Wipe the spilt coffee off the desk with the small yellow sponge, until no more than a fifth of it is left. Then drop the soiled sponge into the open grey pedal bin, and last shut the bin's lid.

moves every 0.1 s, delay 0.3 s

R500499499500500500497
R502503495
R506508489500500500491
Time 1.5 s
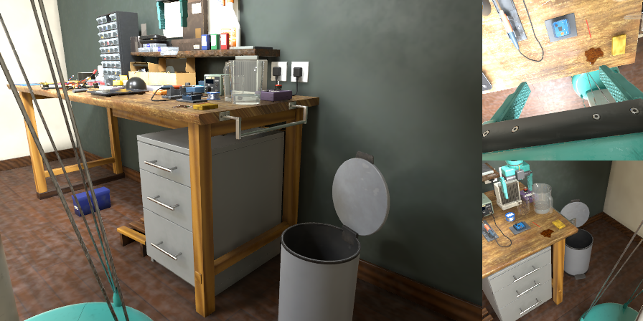C516 R443471556500600500573500432110e430387505

R512514481
R518521473
R516519475
R508509487
Re491530488
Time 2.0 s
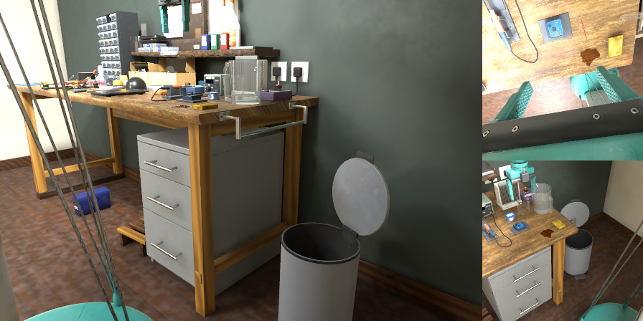C516 R446475551500600500573500432101e431388503

hold
Re490533488
Re490534488
Re490536487
hold
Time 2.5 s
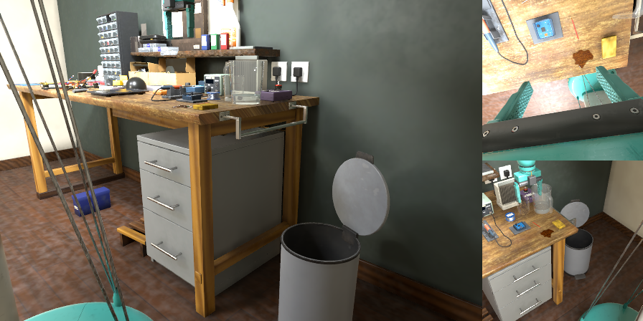C516 R450479546500600500573500432101e434389499

Re490540486
Re491542485
Re491545484
Re492548483
Re492552482
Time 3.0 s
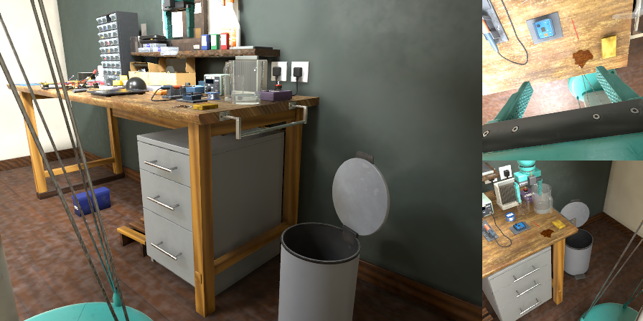C516 R450479546500600500573500432101e434389499

Re493555481
Re495557481
Re528600470
Re534594472
Re535580475
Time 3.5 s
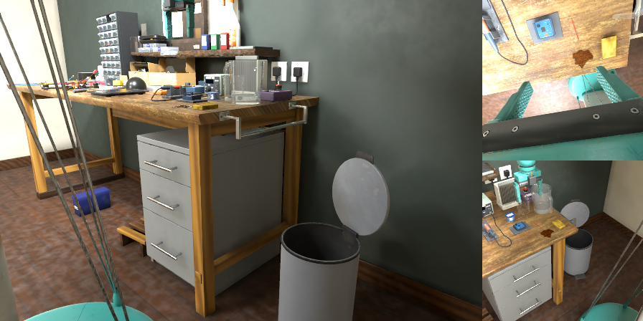C516 R450479546500600500572500431101e434389499

R474503489498488500493e533568477
R474515476e534559472
R486528462e538551467
R501533457496492500500e548544464
R515534456497496500493e559540464
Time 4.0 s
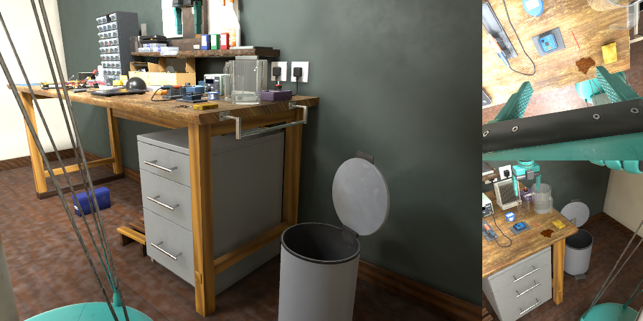C516 R456476550500600504567503426101e440408495

R522536456498498500485e562538463
R523539457e555538465
R523538461499500502494
R522537465
R521536468499500501497
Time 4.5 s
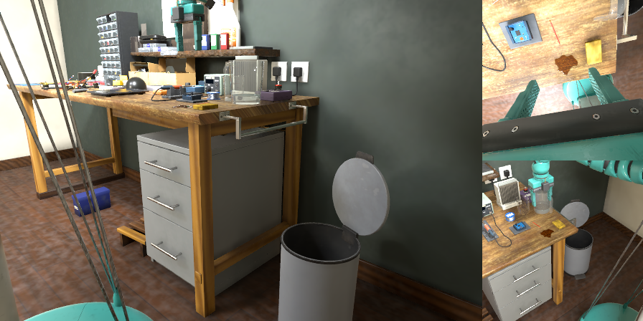C516 R460492531502600501573499432079e463428479

R516531475
R511523482e510524482
R506512491
R502504498
R499501499
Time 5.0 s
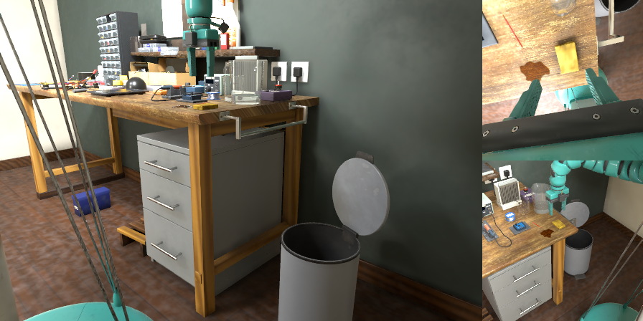C516 R470510515501600500573499432070e479441463

hold
hold
hold
hold
hold
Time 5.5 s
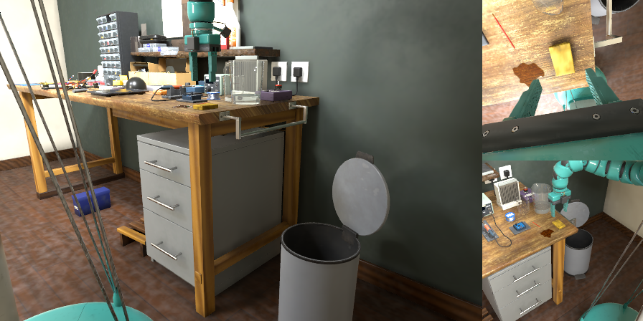C516 R471512514500600500573500432070e480446460

R498499500
hold
R499499500
hold
hold
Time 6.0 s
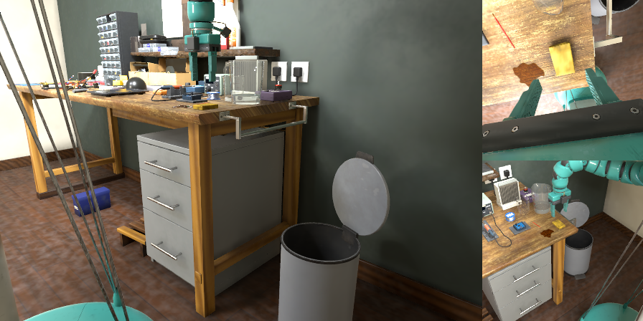C516 R471512514500600500573500432070e480446460

R499506500500500500497
R500515500500500500493
R501525500
R501531500501501500492
R500530501
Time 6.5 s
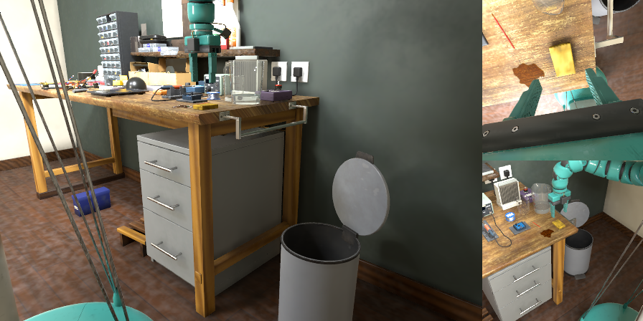C516 R471514514500600500573500432070e479447460

R499525500
R500519501
R499515501
R499509499
hold
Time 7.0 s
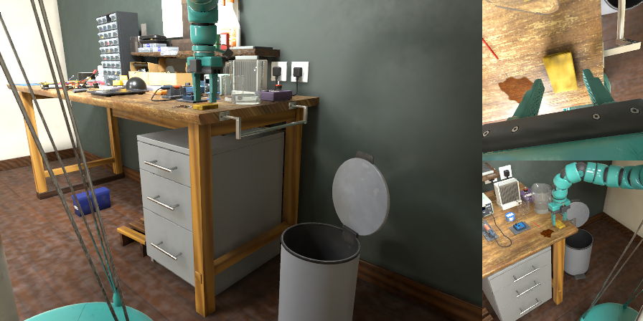C516 R472528514499600500573500431062e476454460

hold
R499499500500500499471
hold
hold
hold
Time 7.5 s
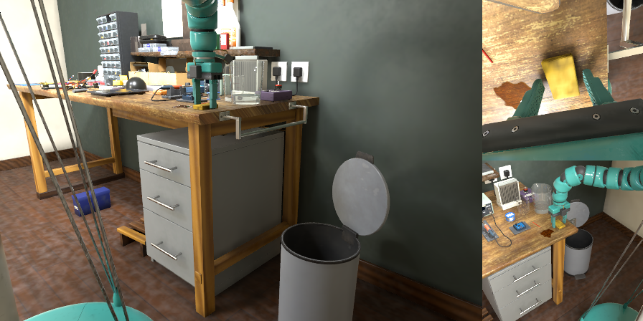C516 R472532514500600500573500431062e474456460

hold
hold
hold
hold
R491500502
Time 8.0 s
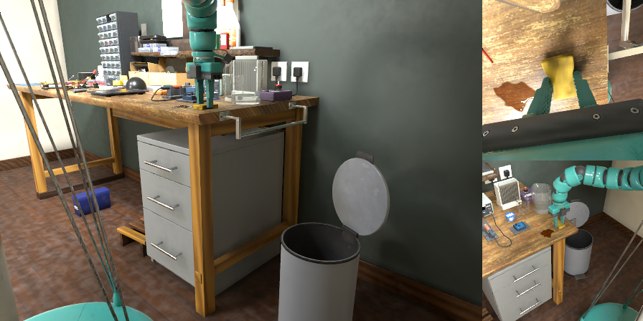C516 R472532514500600500573500431033e474456460

R483501504
R476501506
R475500509
R475500514
R476500517
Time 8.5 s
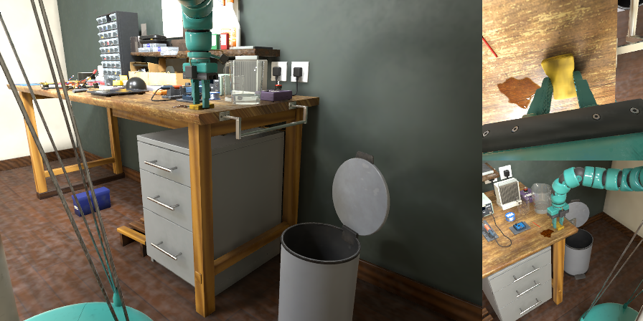C516 R468532515500600500573500431033e472457461

R477500519
R478499519
R478499519
R478499519
R478500519e470489521
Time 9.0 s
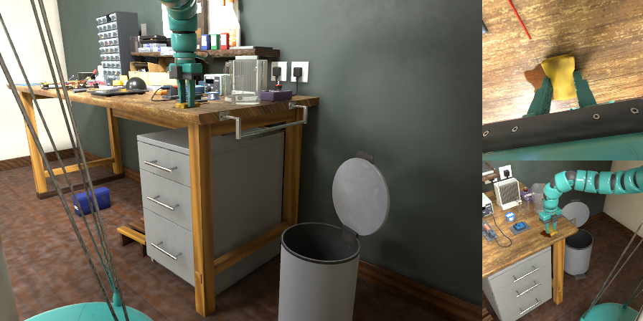C516 R456532524500600500573500431033e461456469

R479499516e472488518
R489499501500500500500
R501499489
R513500481
R518500479
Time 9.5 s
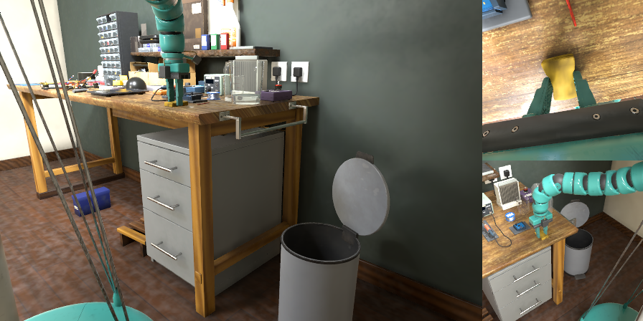C516 R445532533500600500573500431033e447452480

R521500479
R522500479
R522499480
R522497480
R520489480
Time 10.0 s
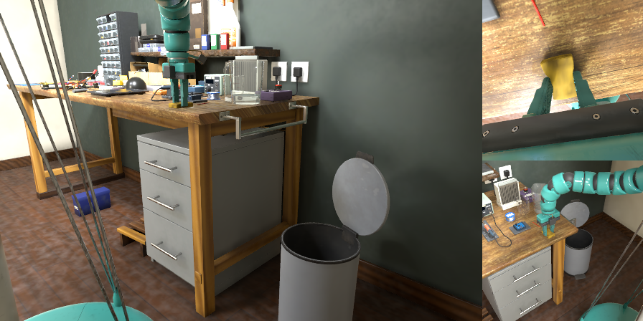C516 R452532523500600500573500432033e457455471

R518478482
R517467486e528481487
R517462488e526477492
R512467491
R508477494
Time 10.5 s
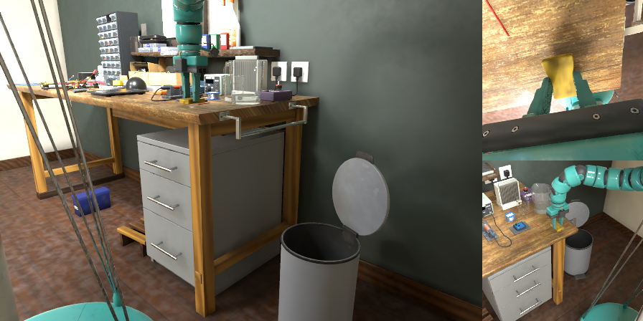C516 R463525514500600501573500431033e471455460

R504487498
hold
hold
hold
hold
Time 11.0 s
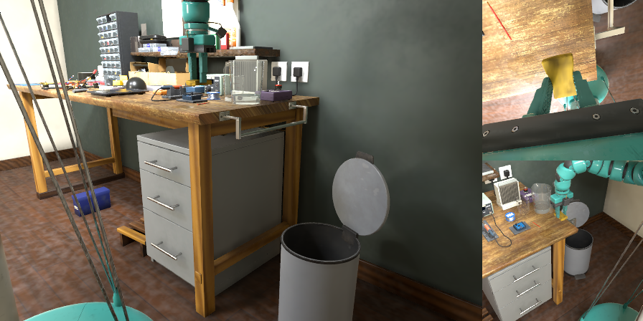C516 R468513511500600501573500431033e480447457

R505501495
R513502490
R524504483500502500500
R533506478
R540509475500502500500e523506473
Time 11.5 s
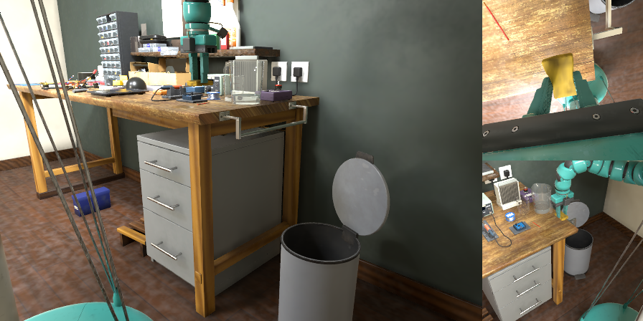C516 R470513509500600500573500431033e481447457

R543510476501503499500e521507473
R544511478501503499500e520504474
R545513480501503499500e516509477
R546515483501503498500
R546517485502503497500
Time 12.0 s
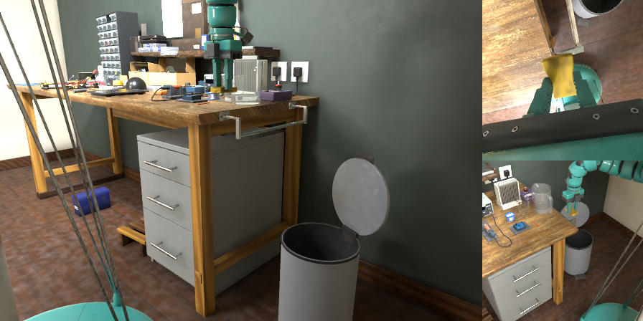C516 R489518498501600501570500428033e491449444

R547519488502503497500
R547520491503503496500e508510493
R547521494503503496500e505514498
R547522498504502495500e504511504
R547523502504502495500
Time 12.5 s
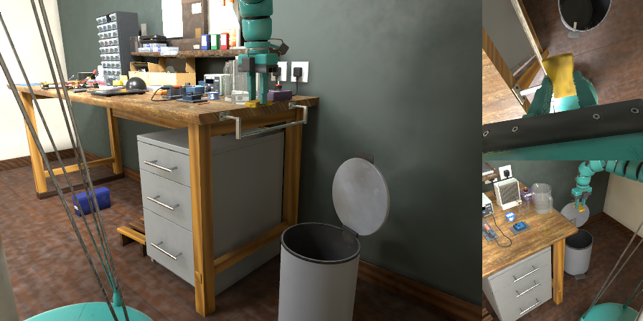C516 R514527489503600503566500425033e498453435

R547523505504503494500
R543523505504503494500
R540521505504503493500e503510523
R534519505503502494500e506509520
R531514506503502495500e511502521
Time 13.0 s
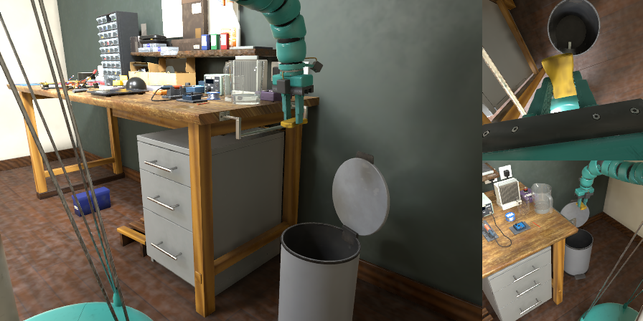C516 R539540489510599509562501422033e501458440

R526514504503502496500e514494523
R522511503502501496500e517489521
R517508503502501497500e521486518
R512504504e521486512
R506500502501500498500e511492506
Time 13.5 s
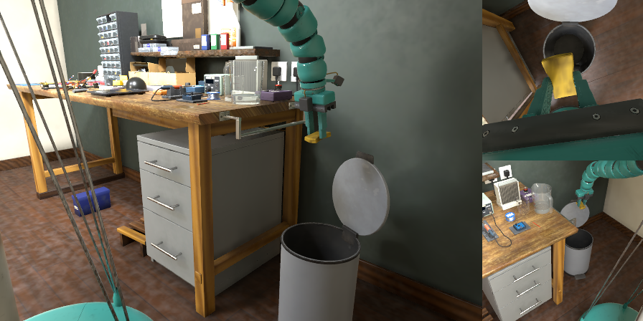C516 R556551491517598513559501419033e505459454

Re502497503
hold
R497499500
R498499500
hold
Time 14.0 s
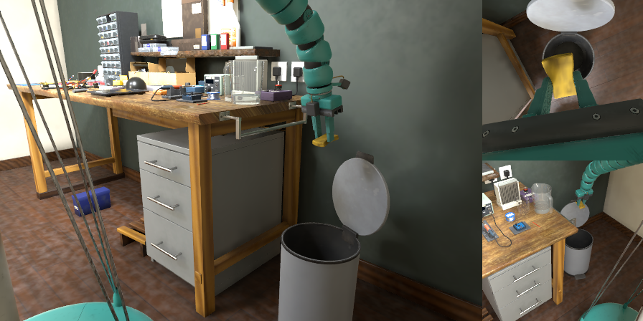C516 R561553492520597515559500419033e512453459

hold
R498500499
R498504499e501506499
R498509499e501511500
R499513499e501515500
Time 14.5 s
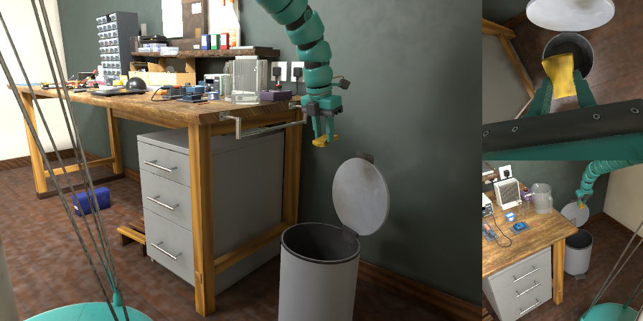C516 R561553492520597515559500419033e512454459

R499517500e502519499
R499521500e504523497
R499523500e506523496
R499520500e504521498
R499518500e502520499
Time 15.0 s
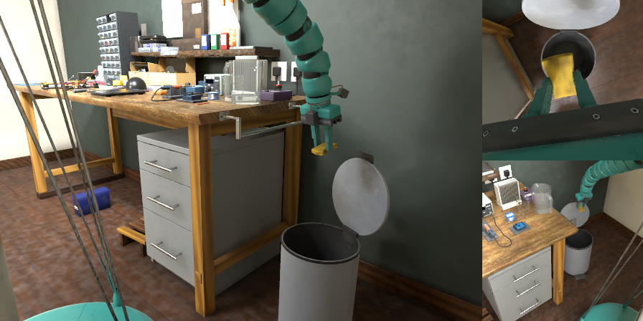C516 R561560491520597514559500419033e513460459

R499517500e501520499
R499517499e500520499
R499516499e499520500
R498518500e501520500
R498518500e502520500
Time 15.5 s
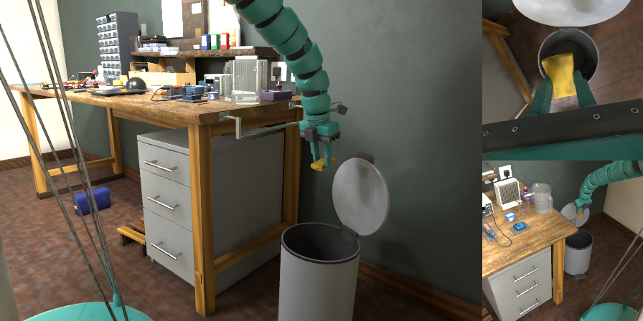C516 R561572492520597514559500419033e514471458

R499518499e502520499
R499517500e501520499
R499516500e499519500
R498516500e498519501
R498517500e500520500
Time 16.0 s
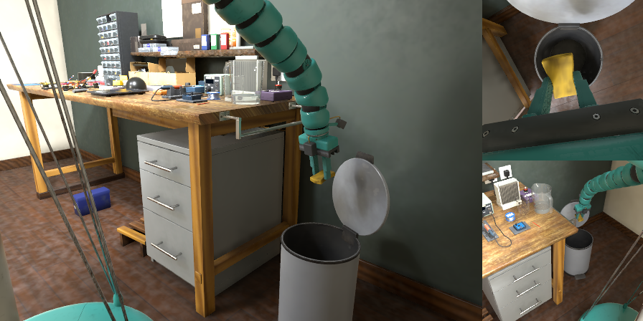C516 R561582491520597514559500419033e514481458

R499518499e502520499
R499518499e501520500
R499518499e500520500
R499519500e501521499
R499518499e500521500
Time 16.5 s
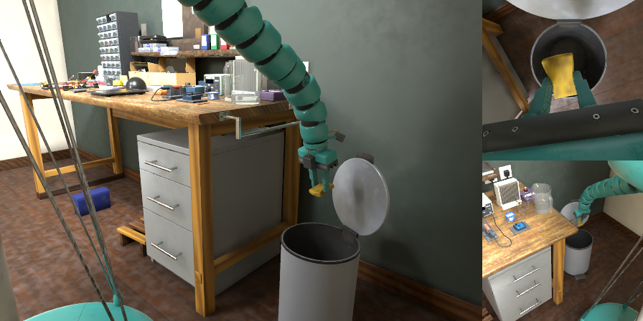C516 R561592492520597514559500419033e514491458

R499519499e501520500
R498519500e501521500
R499517500e500521500
R499516500e499520500
R499517499e500520500
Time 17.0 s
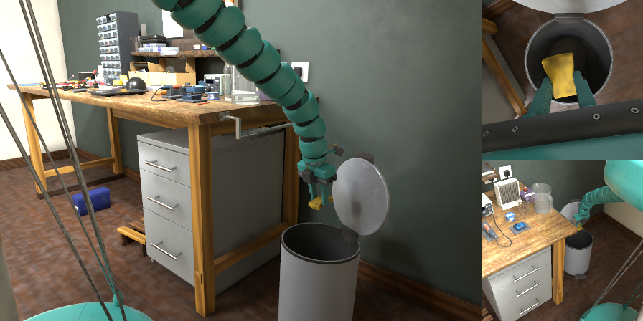C516 R561603491520597514559500419033e514502458

R498518499e500520500
R499518499e500520500
R499519500e502521499
R499518500e501521500
R499516499e498519501
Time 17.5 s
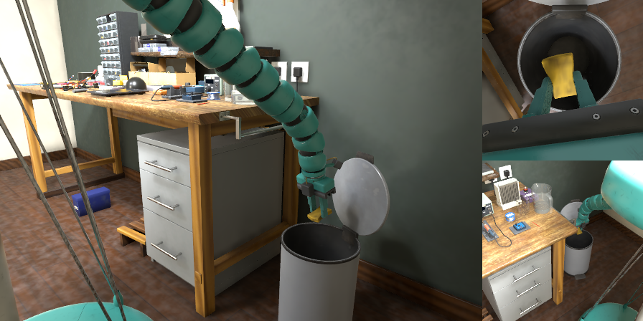C516 R561613492520597515559500419033e514512458

R499512499e496516504
R498508500e497511504
R498503500e499507503
Re500502501
R498499499
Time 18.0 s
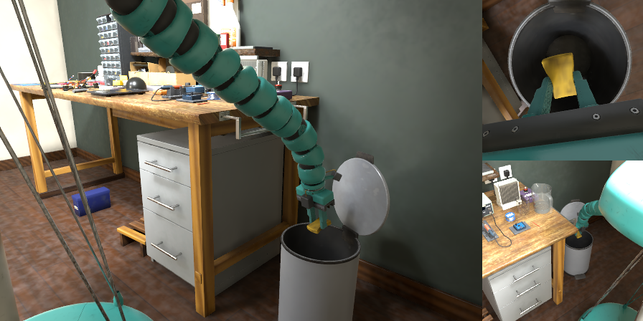C516 R561622492520597515559500419033e513522459

R499499499
hold
hold
R499499499500500500522
hold
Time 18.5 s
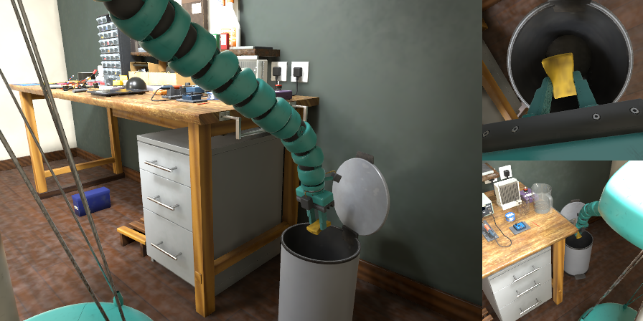C516 R561622492520597515559500419033e512523459

hold
hold
hold
hold
hold
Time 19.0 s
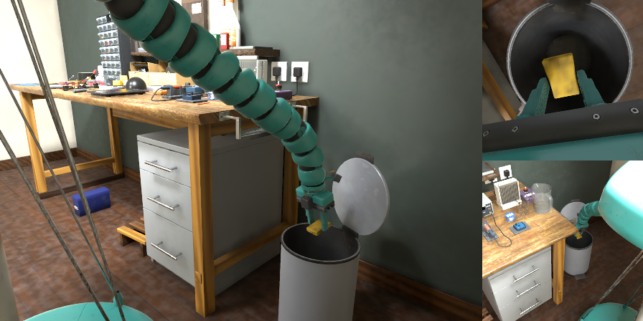C516 R561623491520597515559500419055e512524459

hold
hold
R502491501500502499497
R506482503501504497491
R510471505502507494500
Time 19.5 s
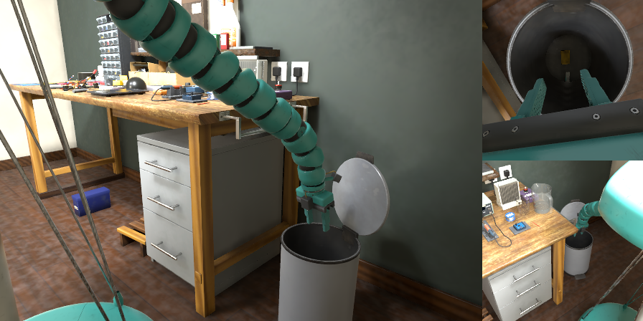C516 R561623491520597515559500419055e512524459

R514463506502509493500
R515458506502510492493
R519451507503512491500
R521446509503513490493
R521446509503514490500
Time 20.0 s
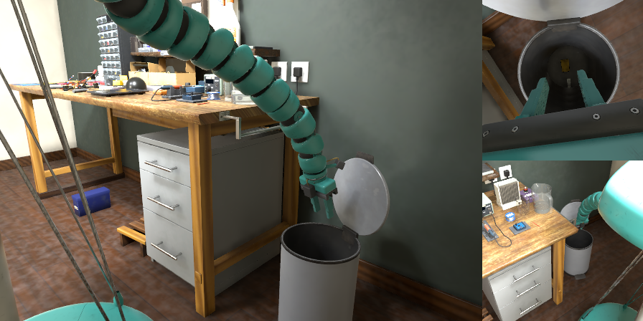C516 R565612493527595515551499414046e512511466

R522446508503514489493
R522445507503514489500
R522445507503514489492
R523444508503513488500
R526450510503512489496
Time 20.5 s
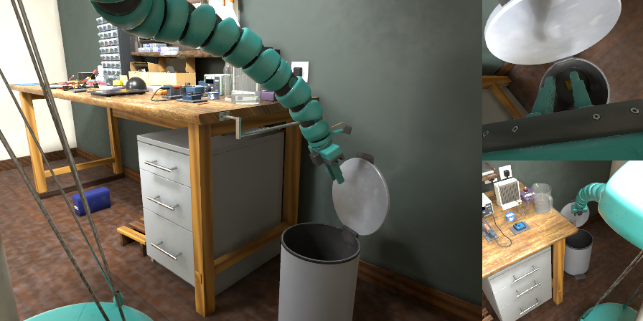C516 R576584497547587512528498404025e506494473

R531460512502510492500
R532475514501507494500e523513502
R529489513e528508506
R527496512501501498500
R525498510
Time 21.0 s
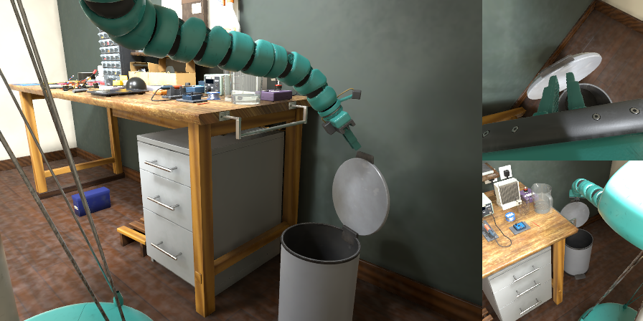C516 R589561501561579504508499400013e502493473

R519502507
R513507506
R510509505
R504513503
R496517499
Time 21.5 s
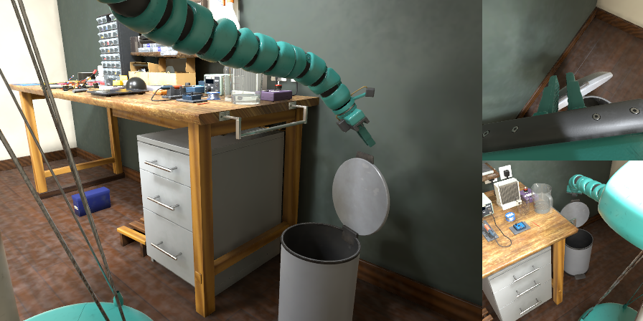C516 R602560507564577502504499400013e516494476

R489515496e491515497
R487506493e484514497
R486500492e482515495
R486499492e483518490
R482500493e482520487
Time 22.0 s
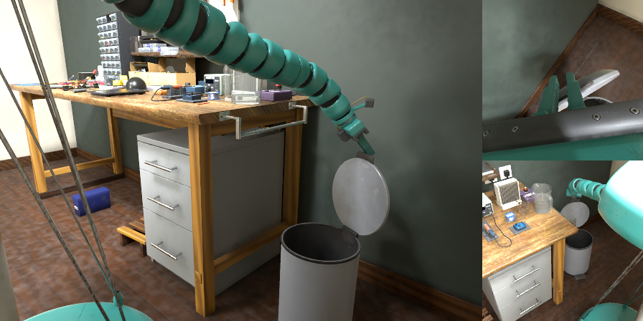C516 R602568507564577503505500400013e519498475

R475502490e478519484
R471503488e478519478
R472503487
R473503489
R471507489
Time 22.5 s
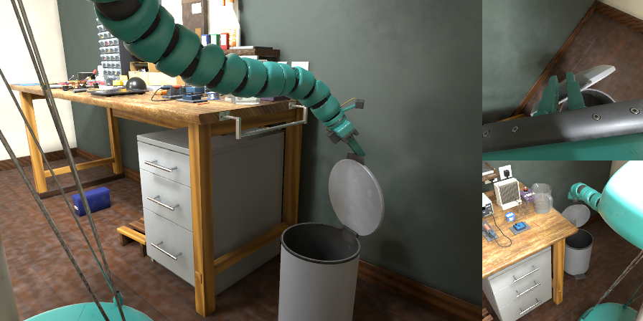C516 R592568503564577504505500400013e508508468

R470509488500500500503
R470508487
R470504486500501500540
R472490488
R476476489500500501540
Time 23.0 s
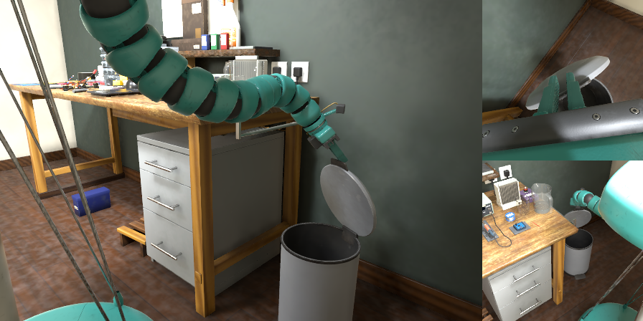C516 R578570497564577503506500400013e502520451

R482474491500500501540
R489481493500501501540
R495489498500501500538
hold
hold
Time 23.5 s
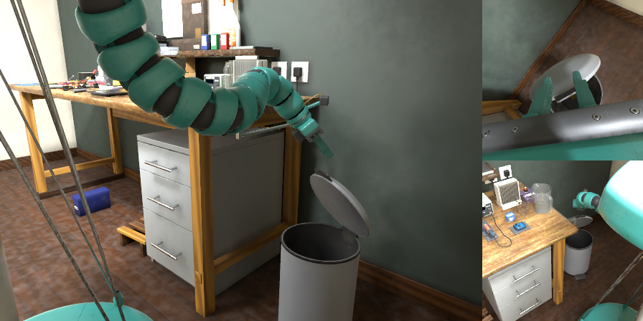C516 R564563491564577504506500400043e500522439

R499498500
hold
hold
hold
hold
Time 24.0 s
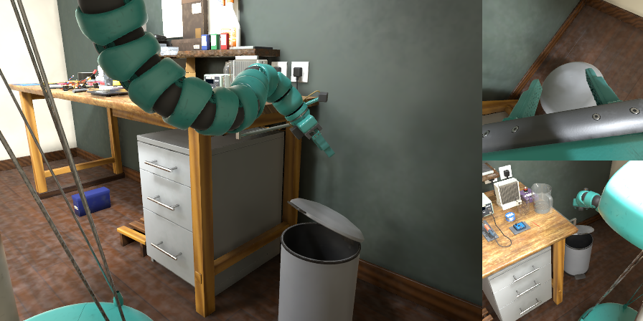C516 R564561490564577503505500400070e500521439

hold
hold
R499498501
hold
hold
